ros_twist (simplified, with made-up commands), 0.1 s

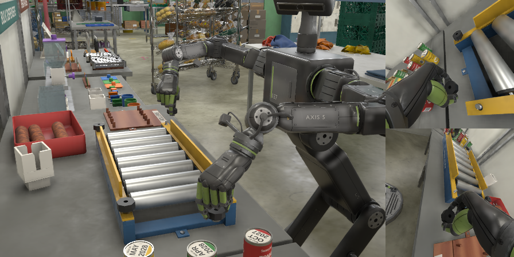R 414 -266 1022, -1 0 -100, 44 90 -1, 21, tips 15 20 124, 15 68 125, 7 44 68, -10 40 60, -21 40 54. L 515 456 1006, 1 0 -100, -96 -27 -1, 22, tips 15 -20 124, 15 -70 125, 6 -44 68, -10 -40 60, -21 -40 55. Base. Camera 803 1180 1457, -29 -90 -32, -95 31 0

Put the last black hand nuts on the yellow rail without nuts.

right_twist: {linear: {x: 0.047, y: 0.086, z: 0.067}, angular: {x: 0.00, y: 0.04, z: 0.87}}
right_gripper: {position: 0.005}
right_thumb: {thumb_x: 0.000, thumb_y: 0.000, thumb_z: 0.000}
right_index: {index_x: 0.000, index_y: 0.000, index_z: 0.000}
right_middle: {middle_x: 0.000, middle_y: 0.000, middle_z: -0.014}
right_ring: {ring_x: 0.000, ring_y: 0.000, ring_z: 0.000}
right_little: {little_x: 0.000, little_y: 0.000, little_z: 0.000}
left_twist: {linear: {x: -0.024, y: -0.021, z: 0.116}, angular: {x: 0.00, y: 0.00, z: 0.48}}
left_gripper: {position: 0.006}
left_thumb: {thumb_x: 0.000, thumb_y: 0.000, thumb_z: 0.000}
left_index: {index_x: 0.000, index_y: 0.000, index_z: 0.000}
left_middle: {middle_x: 0.000, middle_y: 0.000, middle_z: 0.000}
left_ring: {ring_x: 0.000, ring_y: 0.000, ring_z: 0.000}
left_little: {little_x: 0.000, little_y: 0.001, little_z: -0.010}
cmd_vel: {linear: {x: 0.000, y: 0.000}, angular: {z: 0.00}}
